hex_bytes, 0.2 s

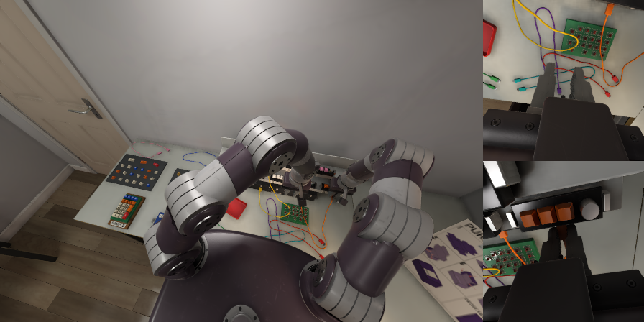R 437 788 370, 1 100 8, 97 0 -23, 11. L 203 674 327, 2 100 7, 97 0 -22, 23. Base. Camera 905, 0 81 59, 100 0 0

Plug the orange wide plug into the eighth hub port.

8177FA801800800800FFA800800800800800800C04800800800
